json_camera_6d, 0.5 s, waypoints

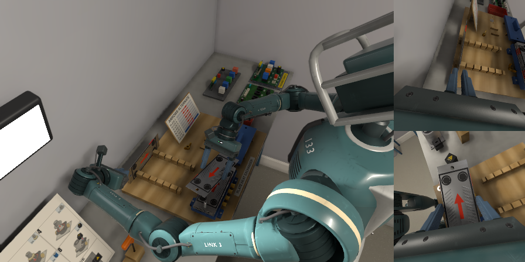R 58 133 999, -29 92 25, -80 -38 46, 76. L -252 142 1011, 30 1 95, 90 32 -29, 10. Base. Camera 946, 2 -71 -71
{"right": {"position": [0.058, 0.133, 0.999], "rotation": [-0.517, 0.064, -0.854, -0.805, -0.376, 0.459], "gripper": 0.076}, "left": {"position": [-0.252, 0.142, 1.011], "rotation": [0.304, -0.949, -0.084, 0.903, 0.315, -0.291], "gripper": 0.010}, "base": [0.000, 0.000, 0.000]}

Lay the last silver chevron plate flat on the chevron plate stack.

{"right": {"position": [0.068, 0.155, 1.009], "rotation": [-0.359, 0.213, -0.909, -0.907, -0.311, 0.285], "gripper": 0.066}, "left": {"position": [-0.253, 0.143, 1.011], "rotation": [0.302, -0.950, -0.084, 0.905, 0.313, -0.289], "gripper": 0.010}, "base": [0.000, 0.000, 0.000]}
